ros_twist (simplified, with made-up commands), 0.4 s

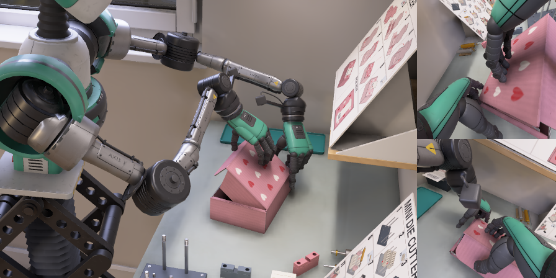R 471 131 933, -2 26 -96, 95 -29 -10, 69, tips 15 4 125, 21 86 125, 4 89 125, -13 87 122, -27 83 109. L 560 158 857, -26 6 -96, -41 90 16, 72, tips 15 13 123, 15 -105 124, 6 -43 75, -10 -40 66, -21 -39 60. Base. Camera 369 -1211 1704, 0 88 -48, 100 2 2

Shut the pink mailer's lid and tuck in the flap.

right_twist: {linear: {x: -0.012, y: 0.003, z: -0.008}, angular: {x: -0.06, y: -0.21, z: 0.02}}
right_gripper: {position: 0.057}
right_thumb: {thumb_x: 0.002, thumb_y: 0.016, thumb_z: 0.000}
right_index: {index_x: 0.000, index_y: -0.011, index_z: 0.000}
right_middle: {middle_x: 0.000, middle_y: -0.003, middle_z: 0.000}
right_ring: {ring_x: 0.000, ring_y: 0.000, ring_z: 0.000}
right_little: {little_x: 0.000, little_y: 0.000, little_z: 0.000}
left_twist: {linear: {x: -0.008, y: 0.004, z: -0.001}, angular: {x: 0.00, y: 0.00, z: 0.02}}
left_gripper: {position: 0.071}
left_thumb: {thumb_x: 0.000, thumb_y: 0.000, thumb_z: 0.000}
left_index: {index_x: 0.000, index_y: 0.000, index_z: 0.000}
left_middle: {middle_x: 0.000, middle_y: 0.000, middle_z: 0.000}
left_ring: {ring_x: 0.000, ring_y: 0.000, ring_z: 0.000}
left_little: {little_x: 0.000, little_y: 0.000, little_z: 0.000}
cmd_vel: {linear: {x: 0.000, y: 0.000}, angular: {z: 0.000}}
